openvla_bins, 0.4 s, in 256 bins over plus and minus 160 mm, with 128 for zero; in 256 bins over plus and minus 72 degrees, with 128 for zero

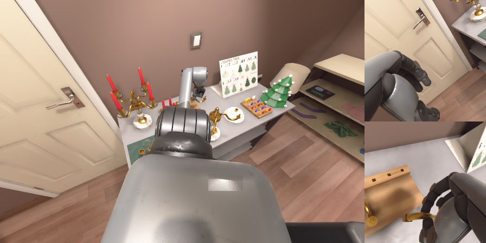R 84 -150 828, -24 76 61, 50 -44 75, 0, tips 14 36 106, 25 53 108, 6 45 64, -14 43 56. L -467 278 129, -2 64 77, 39 72 -58, 39, tips 17 -19 124, 26 -75 125, 6 -75 125, -13 -40 67. Base. Head -84 50. Camera 688, 0 -64 -77

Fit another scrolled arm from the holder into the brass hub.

150 135 100 129 111 106 0 129 128 128 128 127 128 128 128 128 128 128 128 128 128 128 128 128 128 105 128 128 128 128 128 128 128 128 128 128 128 128 128 128 128 128 128
